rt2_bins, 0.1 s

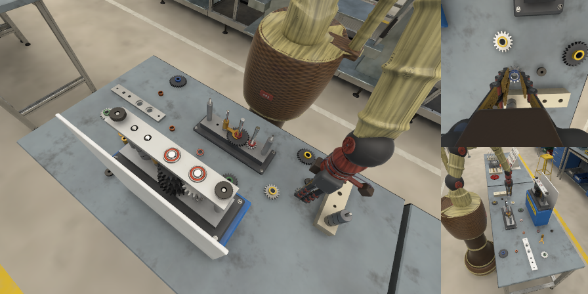R 493 309 85, 1 1 -100, -100 1 -1, 25. Base. Camera 839 164 675, -46 -24 -86, -58 81 8

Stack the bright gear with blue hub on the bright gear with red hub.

0 127 114 138 128 128 128 255 128 128 128
